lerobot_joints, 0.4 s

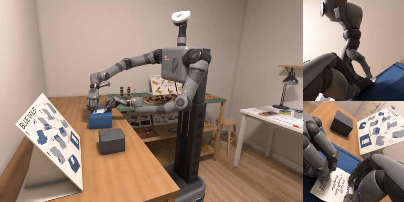R joints 57 55 -67 88 91 -44 -25, 633 -148 98, -1 -2 -100, 49 87 -3, 29, tips 16 24 124, 26 69 125, 6 70 124, -15 70 121. L joints 20 7 -61 73 -79 -51 106, 562 -126 102, 78 -14 -61, -60 11 -79, 0, tips 17 -40 123, 24 -52 124, 6 -54 125, -14 -43 56. Torso joints 751. Base. Camera 865 990 452, -49 -83 -25, -87 50 4
{"right_j1.pos": 56.9, "right_j2.pos": 54.9, "right_j3.pos": -67.5, "right_j4.pos": 87.7, "right_j5.pos": 91.2, "right_j6.pos": -44.3, "right_j7.pos": -24.7, "right_grip.pos": 31, "right_thumb_x.pos": 16.4, "right_thumb_y.pos": 24.0, "right_thumb_z.pos": 123.5, "right_index_x.pos": 25.6, "right_index_y.pos": 69.5, "right_index_z.pos": 124.8, "right_middle_x.pos": 5.6, "right_middle_y.pos": 70.2, "right_middle_z.pos": 124.3, "right_ring_x.pos": -14.6, "right_ring_y.pos": 70.0, "right_ring_z.pos": 121.1, "left_j1.pos": 19.5, "left_j2.pos": 6.6, "left_j3.pos": -61.0, "left_j4.pos": 73.3, "left_j5.pos": -79.2, "left_j6.pos": -51.1, "left_j7.pos": 106.1, "left_grip.pos": 0, "left_thumb_x.pos": 16.9, "left_thumb_y.pos": -39.8, "left_thumb_z.pos": 123.4, "left_index_x.pos": 23.9, "left_index_y.pos": -51.7, "left_index_z.pos": 124.0, "left_middle_x.pos": 5.6, "left_middle_y.pos": -53.5, "left_middle_z.pos": 124.8, "left_ring_x.pos": -13.5, "left_ring_y.pos": -42.6, "left_ring_z.pos": 56.2, "t1.pos": 750.8, "forward.pos": 0.0, "left.pos": 0.0, "turn_left.pos": 0.0}

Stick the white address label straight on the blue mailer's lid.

{"right_j1.pos": 57.0, "right_j2.pos": 55.1, "right_j3.pos": -68.1, "right_j4.pos": 87.7, "right_j5.pos": 91.3, "right_j6.pos": -43.5, "right_j7.pos": -25.0, "right_grip.pos": 30, "right_thumb_x.pos": 16.4, "right_thumb_y.pos": 23.7, "right_thumb_z.pos": 123.6, "right_index_x.pos": 25.3, "right_index_y.pos": 69.6, "right_index_z.pos": 124.8, "right_middle_x.pos": 5.6, "right_middle_y.pos": 69.7, "right_middle_z.pos": 125.0, "right_ring_x.pos": -15.0, "right_ring_y.pos": 69.8, "right_ring_z.pos": 121.2, "left_j1.pos": 19.6, "left_j2.pos": 6.5, "left_j3.pos": -61.1, "left_j4.pos": 73.3, "left_j5.pos": -79.3, "left_j6.pos": -51.1, "left_j7.pos": 106.1, "left_grip.pos": 0, "left_thumb_x.pos": 18.9, "left_thumb_y.pos": -49.9, "left_thumb_z.pos": 120.2, "left_index_x.pos": 22.9, "left_index_y.pos": -44.1, "left_index_z.pos": 120.9, "left_middle_x.pos": 5.6, "left_middle_y.pos": -49.9, "left_middle_z.pos": 123.3, "left_ring_x.pos": -13.4, "left_ring_y.pos": -42.6, "left_ring_z.pos": 56.1, "t1.pos": 751.0, "forward.pos": 0.0, "left.pos": 0.0, "turn_left.pos": 0.0}
